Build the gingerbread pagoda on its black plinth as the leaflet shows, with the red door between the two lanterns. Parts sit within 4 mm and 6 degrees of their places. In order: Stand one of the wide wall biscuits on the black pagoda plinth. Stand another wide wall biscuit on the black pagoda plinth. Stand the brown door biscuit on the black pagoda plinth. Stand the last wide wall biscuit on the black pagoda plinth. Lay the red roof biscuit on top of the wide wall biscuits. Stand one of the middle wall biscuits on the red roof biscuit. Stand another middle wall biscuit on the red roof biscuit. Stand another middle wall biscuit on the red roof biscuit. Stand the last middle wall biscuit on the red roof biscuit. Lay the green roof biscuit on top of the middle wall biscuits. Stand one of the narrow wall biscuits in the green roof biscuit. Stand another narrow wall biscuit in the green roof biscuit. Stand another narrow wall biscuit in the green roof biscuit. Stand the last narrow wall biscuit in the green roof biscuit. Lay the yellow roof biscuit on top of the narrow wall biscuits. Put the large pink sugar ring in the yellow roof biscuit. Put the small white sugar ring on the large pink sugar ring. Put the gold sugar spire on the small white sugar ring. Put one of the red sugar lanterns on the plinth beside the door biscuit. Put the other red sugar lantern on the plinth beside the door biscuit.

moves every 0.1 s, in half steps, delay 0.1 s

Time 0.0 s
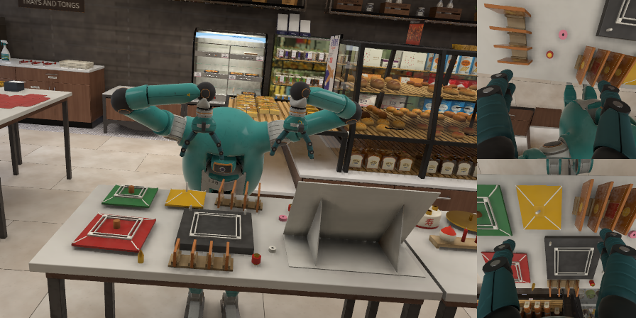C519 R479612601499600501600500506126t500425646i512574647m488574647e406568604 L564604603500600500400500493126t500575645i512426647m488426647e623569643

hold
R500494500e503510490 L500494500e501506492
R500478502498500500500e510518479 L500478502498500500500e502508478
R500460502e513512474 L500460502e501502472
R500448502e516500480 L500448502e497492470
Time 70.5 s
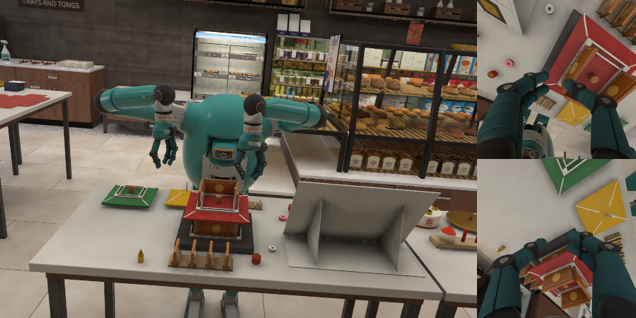C519 R447612571499600501547500588031t500476645i512523646m488524646e388571612 L530613557501600499417500445022t500520645i512481647m488481647e586568604

L624528527502452500500
L623532525502452500500e599504558
L623534525500450500500e591508563
L621538525500452500500e583512565
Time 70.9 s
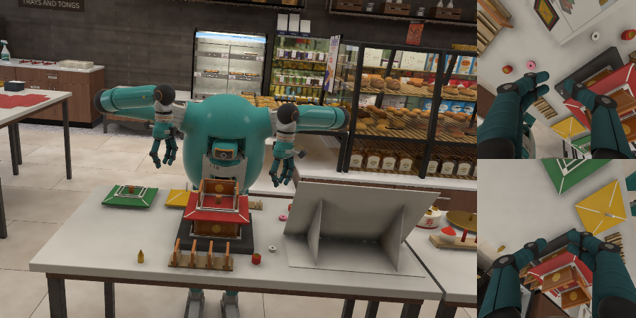C519 R447612571499600501547500588031t500476645i512523646m488524646e388571612 L558619563501600500442500418022t500520645i512481647m488481647e608570616

L619544525502452500500
L617544524500454500500
L617550524500456500500
L615552524500460500500
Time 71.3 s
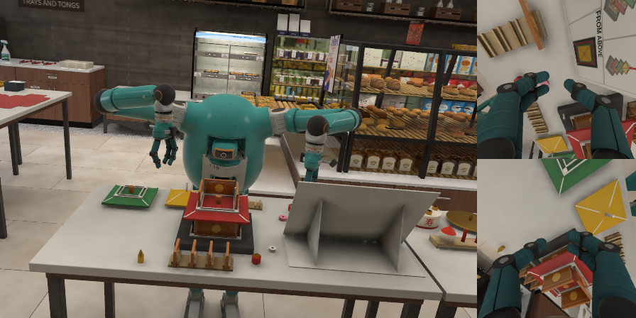C519 R447612571499600501547500588031t500476645i512523646m488524646e388571612 L580628568501600500470500405022t500520645i512481647m488481647e620573628

L611552522500462500500
L592550518500466500500
L568544513500470500500
L537528508500482498500
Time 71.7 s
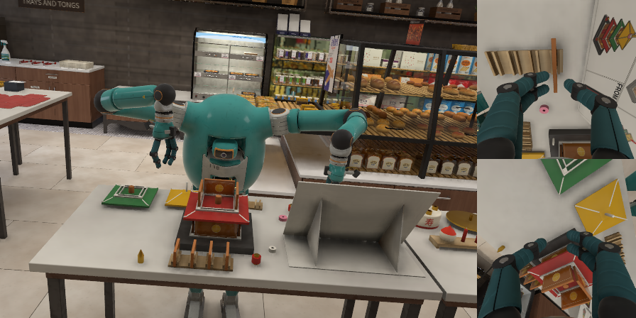C519 R447612571499600501547500588031t500476645i512523646m488524646e388571612 L604640573500600500500500400022t500520645i512481647m488481647e630576643

L512508503500494498500
hold
hold
L498520498t500497500i500504500m500503500
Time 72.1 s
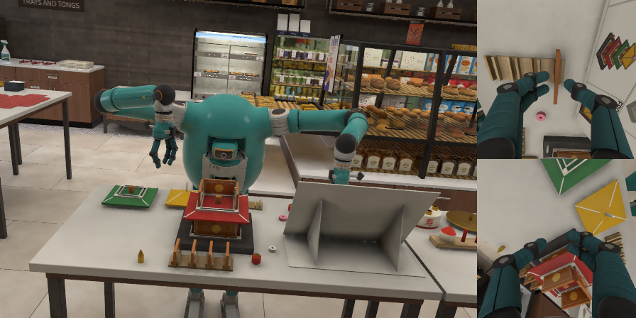C519 R447612571499600501547500588031t500476645i512523646m488524646e388571612 L606641574501600500503500400022t500520645i512481647m488481647e630576643

L498538498t500495500i500506500m500505500
L500540500e497504494
Re500504498 L500530500t500495500i500506500m500505500
L498522500t500495500i500506500m500505500
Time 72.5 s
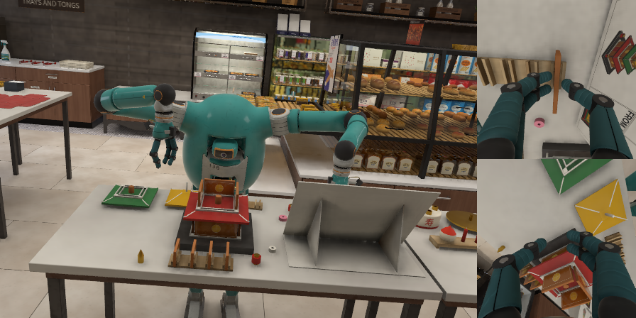C519 R447612571499600500547500588031t500476645i512523646m488524646e388571611 L606649573501600500503500400012t500515645i512486647m488486647e630577642

L498516500t500495500i500506500m500505500
L500506500t500495500i500506499m500505500
L502504500t500501500i500501499m500505500
L502504500t500498499i500504499m500502499
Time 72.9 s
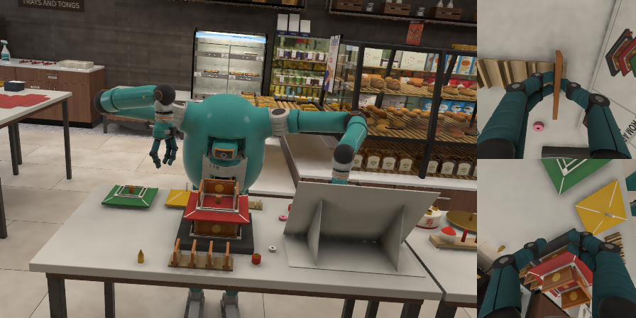C519 R447612571499600501547500588031t500476645i512523646m488524646e388572611 L605651573501600500503500400005t500512646i512490647m488490647e630578642

Lt500492496i500507497m500505497
L500502500t500486494i500510496m500507496
L500500500t500486494i500510496m500508496
L500492500
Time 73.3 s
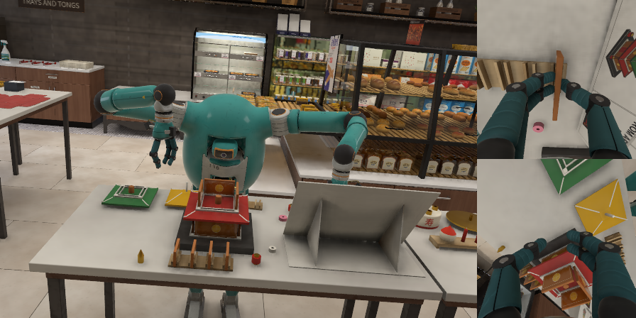C519 R447612571499600501547500588031t500476645i512523646m488524646e388572611 L606651573501600500503500400003t500511645i512491647m488491646e630579642

L500482500
L500464500m500509497
L500452500
L500466498
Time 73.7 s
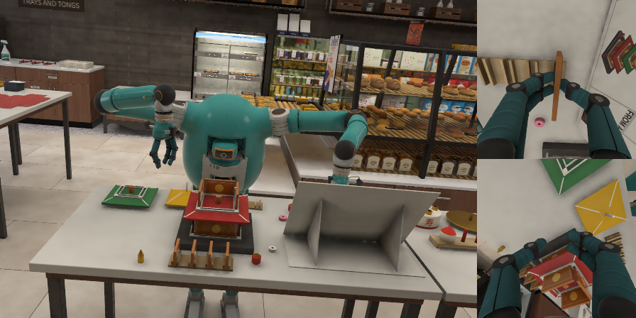C519 R447612571499600501547500588031t500476645i512523646m488524646e388572611 L606646573501600500503500400003t500511645i512491647m488490646e630577643

L500488500
hold
hold
L506474503500490500500
L513444509500478500500
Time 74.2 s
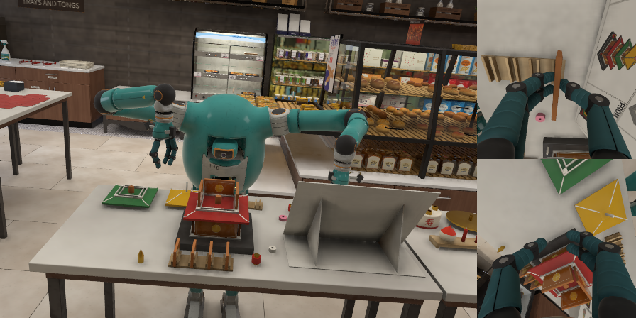C519 R447612571499600501547500588031t500476645i512523646m488524646e388572611 L606642574501600500503500400003t500511645i512491647m488490647e630576644

L524420514500472502500
L532406519502468500500
L539400522502466500500
L539398524500464500500
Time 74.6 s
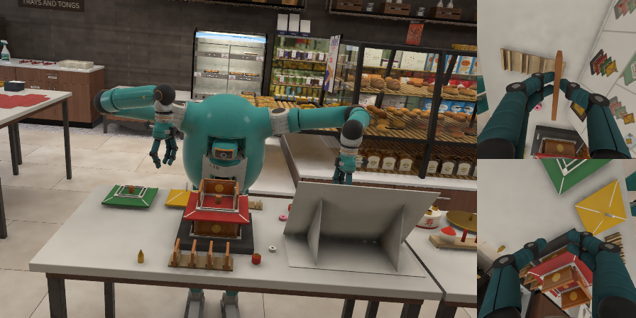C519 R447612571499600501547500588031t500476645i512523646m488524646e388572611 L610627576501600500522500403003t500511645i512491647m488490647e631572648

L539400524500464500500
L537408522500466500500
L530432517502470500500
L521462512502476500500
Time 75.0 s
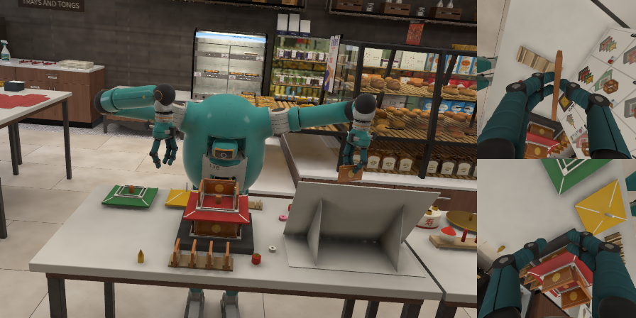C519 R447612571499600501547500588031t500476645i512523646m488524646e388572611 L619603582500600500550500413003t500511645i512491647m488490647e631567652

L511484507
L504494502500496498500
Le498492502
hold
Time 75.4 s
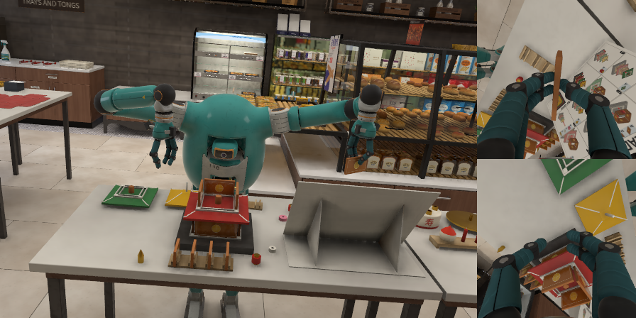C519 R447612571499600501547500588031t500476645i512523646m488524646e388572611 L622600584500600500557500418003t500511645i512491647m488490647e631566653

hold
Lm500510496
hold
B500499494
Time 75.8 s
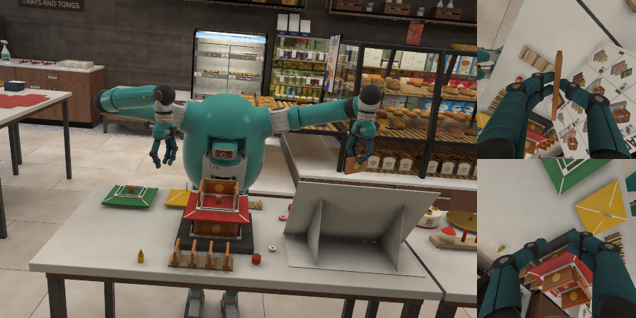C519 R447612571499600501547500588031t500476645i512523646m488524646e388572611 L621600583500600500557500418003t500511645i512491647m488491647e631566653

B500497483
L498500500 B500495471
B499493460
B499491450
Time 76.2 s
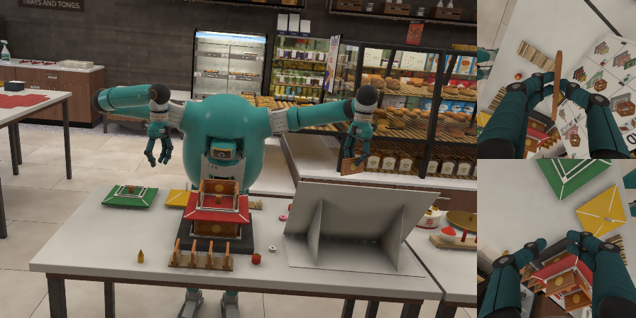C519 R441612574499600501551500586031t500476645i512523646m488524646e383572616 L615600578500600500553500415003t500511645i512491647m488491647e628566647

B499489441
B499488434
B499487428
B499487425
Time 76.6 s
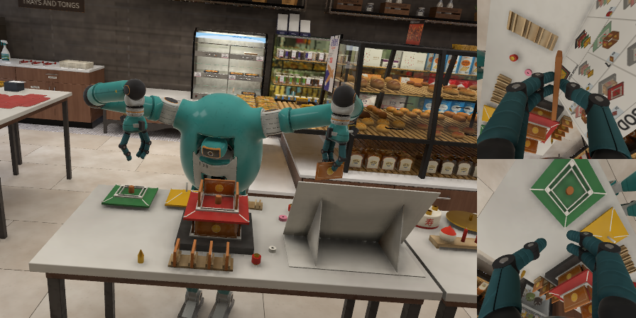C519 R413612588499600501568500574031t500476645i512523646m488524646e363572645 L585600557501600500535500406003t500511645i512491647m488491647e608566619

B499487423
B498487423
B498487426
B499487431
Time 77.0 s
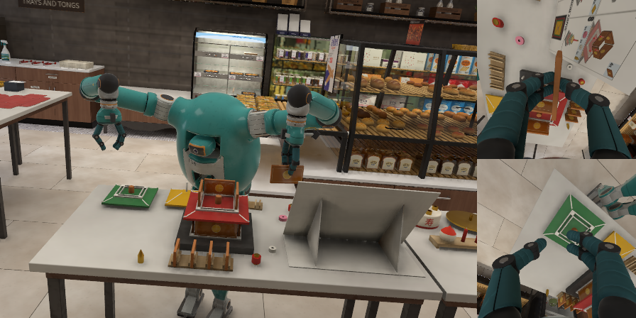C519 R385612611500600501583500556031t500476645i512523646m488524646e350572679 L545600541501600500513500401003t500511645i512491647m488491647e582566596

B499488436
B499490443
B499492452
B500493462
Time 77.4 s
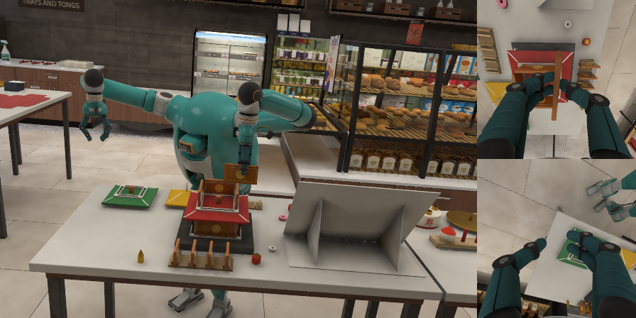C519 R367612634500600501592500540031t500476645i512523646m488524646e345572705 L511600536501600500494500400003t500511645i512491647m488491647e559566583

B500495474
B500498485
hold
hold
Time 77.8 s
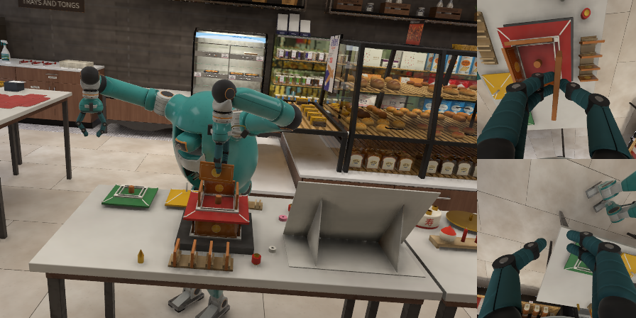C519 R361612644500600501594500533031t500476645i512523646m488524646e345572714 L498600535501600500487500401003t500511645i512491647m488491647e552566580

hold
hold
hold
hold
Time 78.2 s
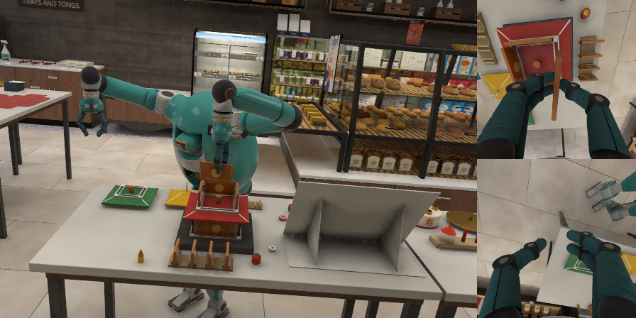C519 R361612643500600501594500533031t500476645i512523646m488524646e345572713 L498600535501600500487500401003t500511645i512491647m488491647e553566580

hold
L506508495502496498500
L509520489502490498500
L513552487504484496500
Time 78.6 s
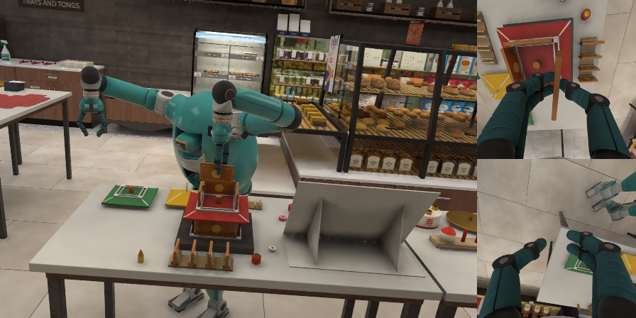C519 R361612643500600501594500533031t500476645i512523646m488524646e345572713 L499602534502600501490501400003t500511645i512491647m488491647e552566579

L515578488503480494500
L510578499504482496500
L505560508502488498500
L501534508502494498500
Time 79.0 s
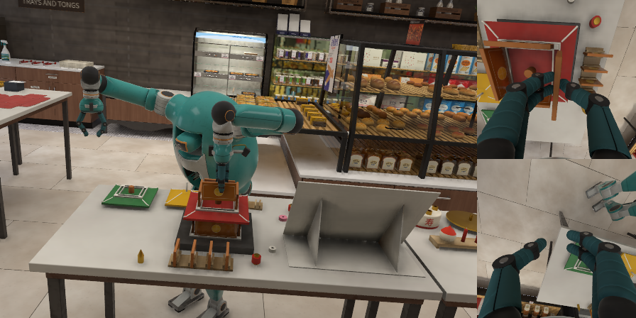C519 R361612643500600501594500533031t500476645i512523646m488524646e345572713 L502617533505600504503503400003t500511645i512491647m488491647e555569580

hold
Lt500488495m500510495
hold
L500500500
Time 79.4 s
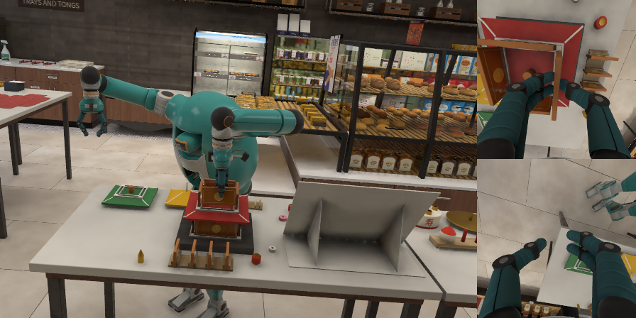C519 R361612643500600501594500533031t500476645i512523646m488524646e345572713 L502619534506600504504504400003t500511645i512491647m488491646e555569580

L500504500
L500510502498500498500
L500512502
L500512502
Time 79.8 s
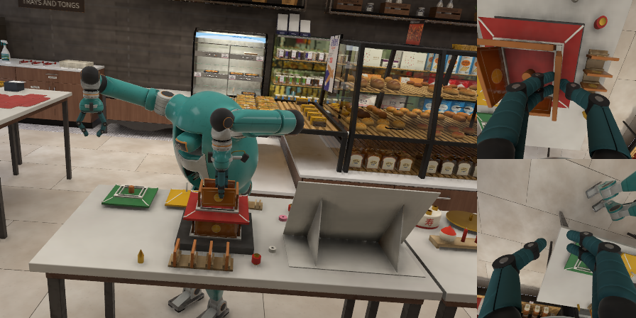C519 R361612643500600501594500533031t500476645i512523646m488524646e345572713 L502620534506600503504503400003t500511645i512491647m488491646e555570580

L500510500
L500508500
L500506500
L498504500
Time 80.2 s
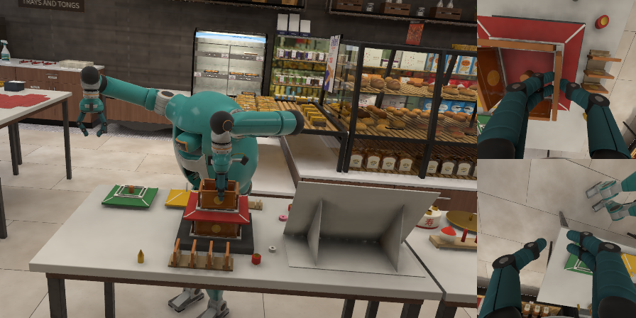C519 R361612643500600501594500533031t500476645i512523646m488524646e345572713 L502622534506600503504503400003t500511645i512491647m488491646e555570580

L496504500
L494504501500500502500
L498508500501500506500
L504512502501500510500
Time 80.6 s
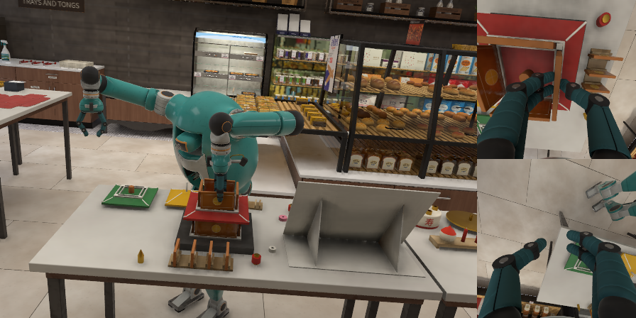C519 R361612643500600501594500533031t500476645i512523646m488524646e345572713 L501623534504600503504503400003t500511645i512491647m488491646e555570580

L504510502501500508500
hold
hold
L500500500t500491496i500507497m500508497
L500502500t500497499i500503499m500503499
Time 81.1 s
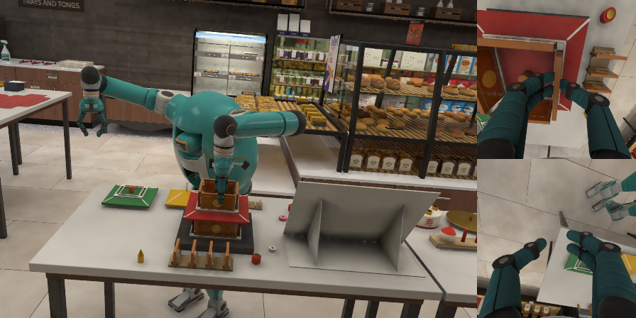C519 R361612643500600501594500533031t500476645i512523646m488524646e345572713 L501625534501600504504504400003t500511645i512491647m488491646e557570581

Lt500501500i500499500m500499500
L500500500t500502500i500498500m500498500
L500494500t500503500i500496500m500497500
L500482500t500504500i500496500m500496500
L500464500t500508500i500491500m500492500
L498450500t500503500i500496500m500496500
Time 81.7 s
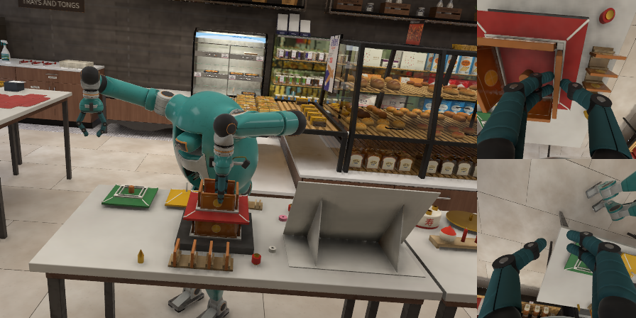C519 R361612643500600501594500533031t500476645i512523646m488524646e345572713 L501622534501600504504504400011t500515645i512487647m488487647e557570581

L483446512t500508500i500490500m500491500
L463452528
L435468551
L415484567498502500500e468486487
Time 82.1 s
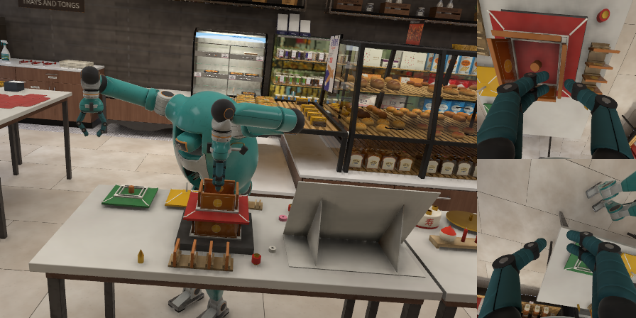C519 R362612643500600501594500533031t500476645i512523646m488524646e345572713 L497612537501600504504504400026t500522645i512479647m488480647e555569580

L407500574e460490482
L405508575e449496477
L407516574500500500500
L407518574
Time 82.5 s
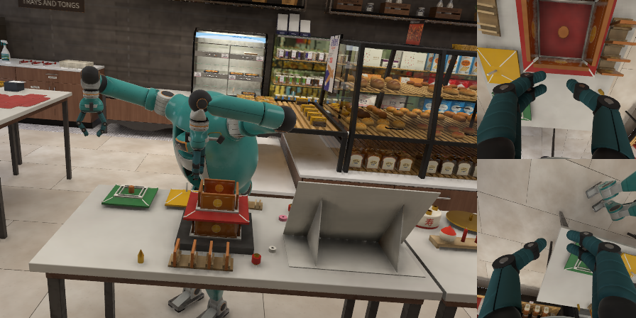C519 R361612643500600501594500533031t500476645i512523646m488524646e345572713 L477611552501600502503502400031t500524645i512476647m488477647e546567576

L407522572500502502500
L407530572500502502500
L409534572
L411538570498502500500e410504488
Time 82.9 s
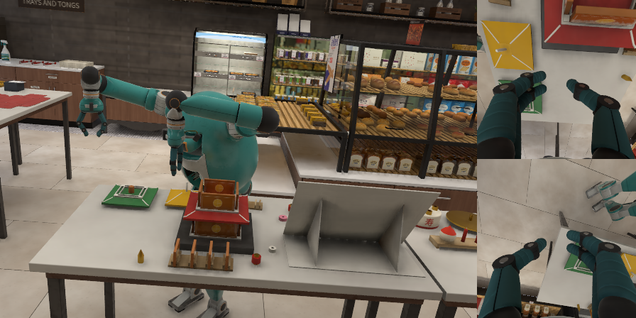C519 R361612643500600501594500533031t500476645i512523646m488524646e345572713 L454617570500600501502501400031t500524645i512476647m488477647e525568570

L411542570e407502494
L411544570
L413548566500500502500
L414550565
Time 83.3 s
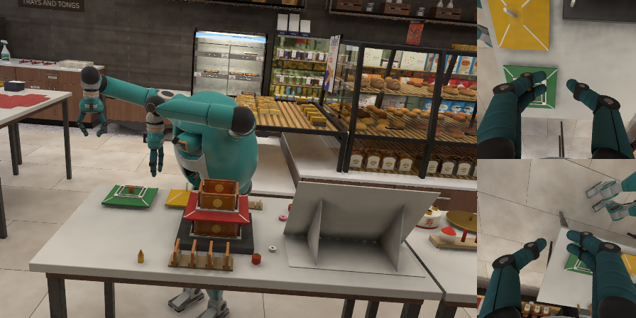C519 R361612643500600501594500533031t500476645i512523646m488524646e345572713 L434627585501600500501500400031t500524645i512476647m488477647e503570569

L416552565498502502500
L418554563
L435550551
L455542535
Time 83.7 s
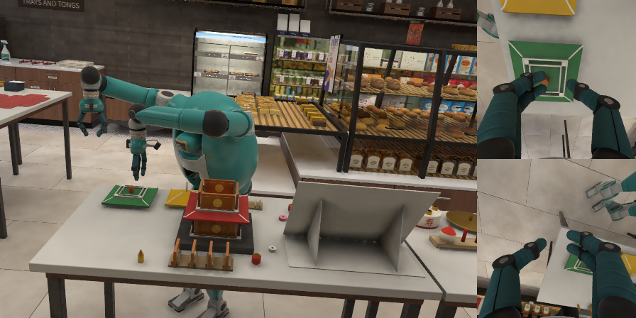C519 R361612643500600501594500533031t500476645i512523646m488524646e345572713 L418637597500600499500499400031t500524645i512476647m488477647e487575572

L478522516
L492506505
L500500500
hold
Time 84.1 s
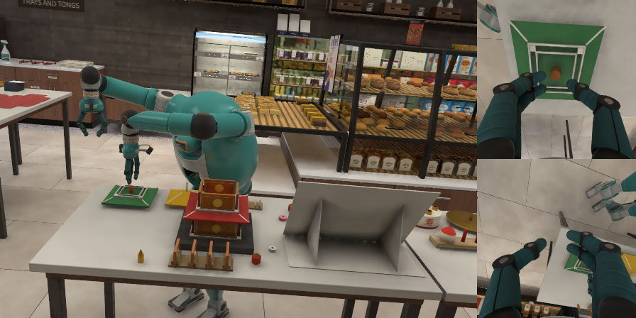C519 R361612643500600501594500533031t500476645i512523646m488524646e345572713 L411642602500600499500499400031t500524645i512476647m488477647e480578574

L502504500t500496500i500505499m500504500
L500520498t500495500i500506499m500505500
L500536498t500495500m500505500
L500538500t500495500i500505500m500505500
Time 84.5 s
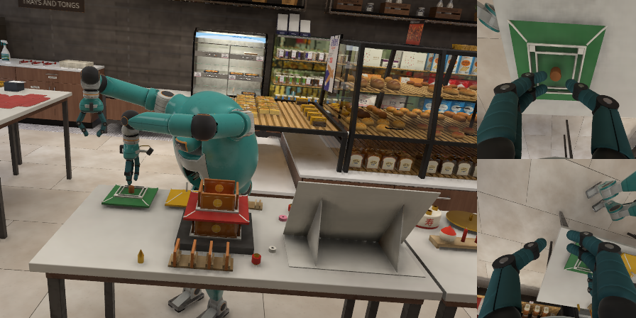C519 R361612643500600501594500533031t500476645i512523646m488524646e345572713 L411645602500600499500499400024t500521645i512480646m488480647e480581574

L500530500t500495500i500504500m500505500
L500522500t500495500i500504500m500505500
L500516500t500495500i500505500m500505500
L500510500t500496499i500502499m500503499
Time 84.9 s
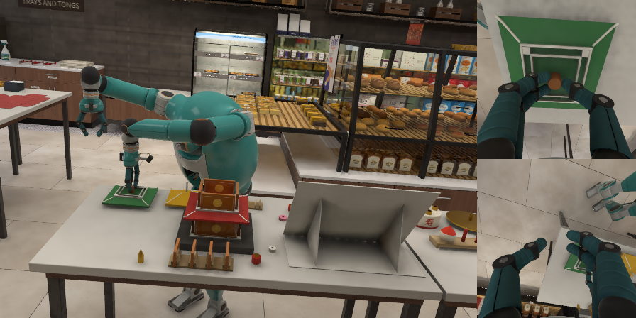C519 R361612643500600501594500533031t500476645i512523646m488524646e345572713 L411651602500600499500499400015t500516646i512484647m488485647e480583574

Lt500488494i500509496m500509496
Lt500480490i500515494m500515493
L500504500t500478488i500517493m500517492
L500502500m500517493
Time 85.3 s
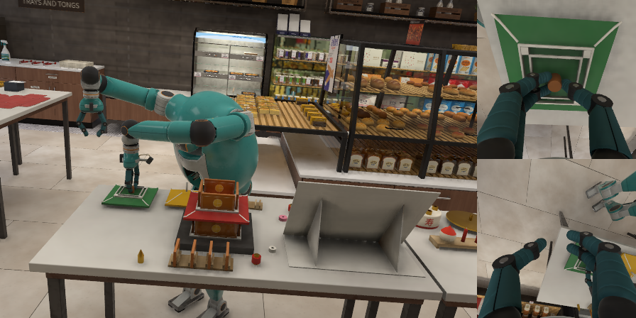C519 R361612643500600501594500533031t500476645i512523646m488524646e345572713 L411652602500600499500499400011t500514645i512486646m488486646e480584574

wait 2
L500500500
L500494500
L500484500
L500466500
L500454500
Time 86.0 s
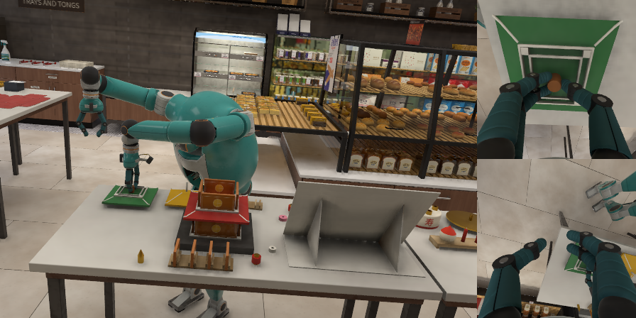C519 R361612643500600501594500533031t500476645i512523646m488524646e345572713 L411650602500600500500500400011t500514644i512485646m488486646e480582574

L500468500
L500486500
hold
hold
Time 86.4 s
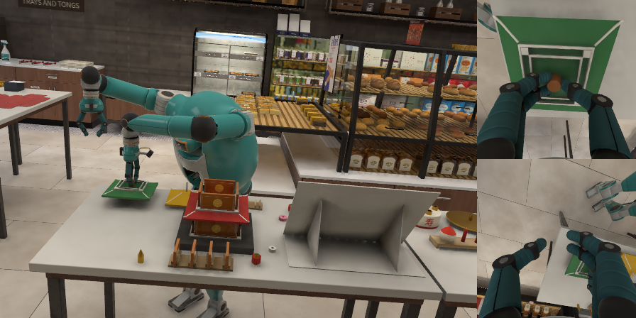C519 R361612643500600501594500533031t500476645i512523646m488524646e345572713 L411645602500600499500499400011t500514644i512485646m488486646e480580574

L519470490e521478494
L542442475e545462487
L562420461e571454482
L575412454
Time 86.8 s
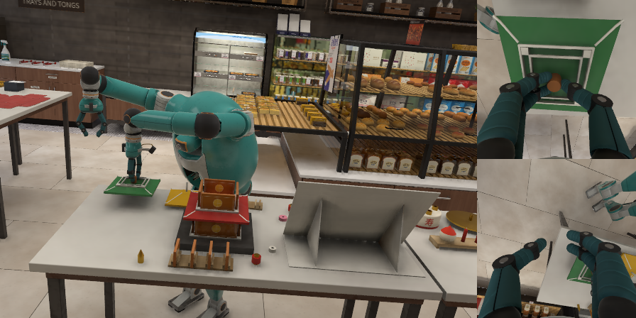C519 R361612643500600501594500533031t500476645i512523646m488524646e345572713 L416639599499600499500499400011t500514644i512485646m488486646e485576573

L583408449
L585410447502500498500
L587414444
L589420444502500498500
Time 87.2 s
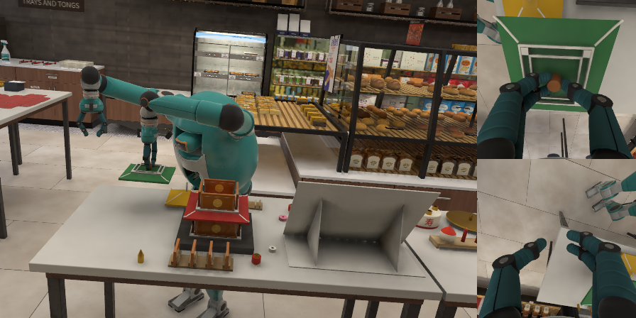C519 R361612643500600501594500533031t500476645i512523646m488524646e345572713 L433620589499600500500500400011t500514644i512485646m488486646e505567570

L594428442
L600436437502500500500
L604450435e597490520
L607464432502500498500e595496524
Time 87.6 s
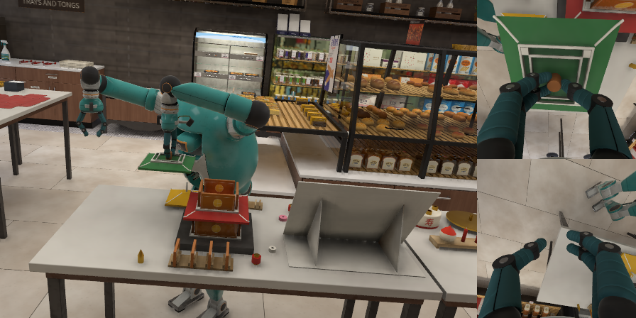C519 R361612643500600501594500533031t500476645i512523646m488524646e345572713 L457603575499600502500502400011t500514644i512485646m488486646e532563573

L609480430e589506527
L609496430e588512531
L609508430502500500500e580512534
L605512432
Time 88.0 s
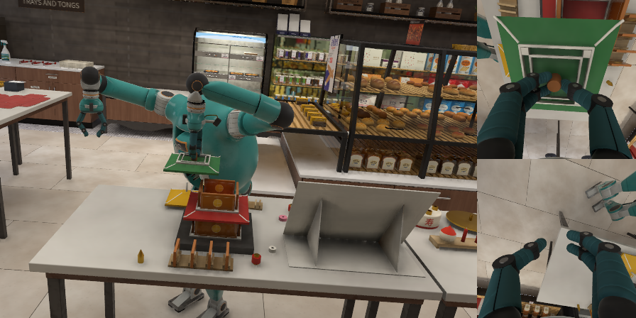C519 R361612643500600501594500533031t500476645i512523646m488524646e345572713 L481600560500600503500503400011t500513644i512485646m488486646e552565580

L587520444
L564522459
L532514478t500480491i500517493
hold
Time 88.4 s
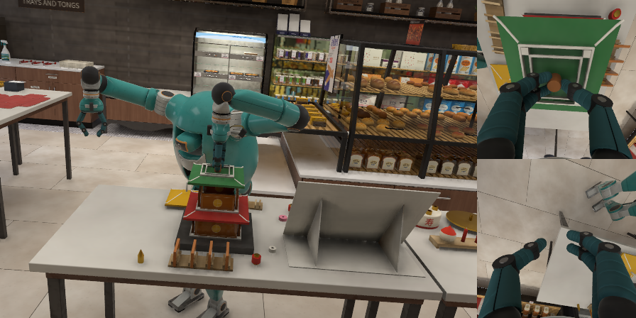C519 R362612643500600501594500533031t500476645i512523646m488524646e345572713 L498604549499600503500503400011t500513644i512485646m488486646e560566584

hold
hold
hold
hold
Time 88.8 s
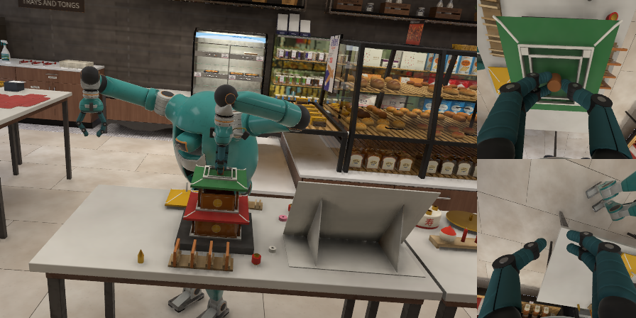C519 R361612643500600501594500533031t500476645i512523646m488524646e345572713 L499605549500600503500503400011t500514645i512485646m488486646e560566585

L500508500500502498500
L500518500
L500520500
L500514500
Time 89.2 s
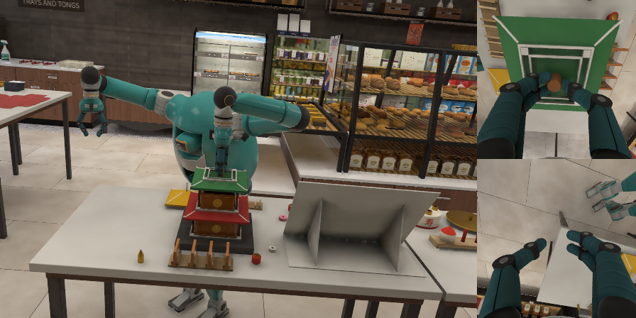C519 R361612643500600501594500533031t500476645i512523646m488524646e345572713 L499607549501600503499503400011t500514645i512485646m488486646e561567585

L500510500
L500510500
L500508500
L500506500
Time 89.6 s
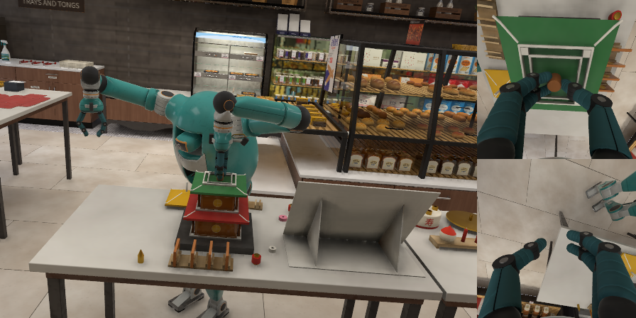C519 R361612643500600501594500533031t500476645i512523646m488524646e345572713 L499610548501600503499503400011t500514645i512485646m488486646e561567585

hold
hold
hold
L500500502t500490496i500509497m500509497
Lt500499500i500501500m500501500
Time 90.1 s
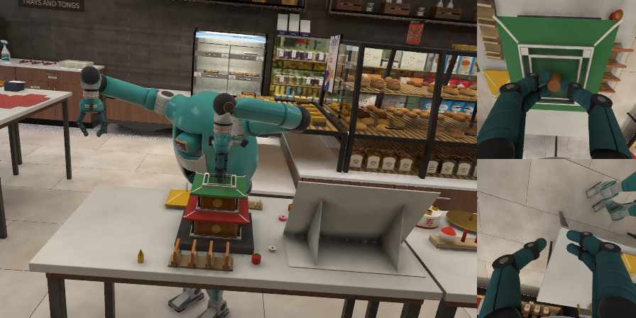C519 R361612643500600501594500533031t500476645i512523646m488524646e345572713 L499611548501600503499503400011t500514645i512485646m488486646e561567585

L500500500t500501500i500498500m500498500
Lt500502500i500497500m500497500
Lt500503500i500496500m500496500
Lt500508500i500493500m500493500
Lt500508500i500493500m500493500
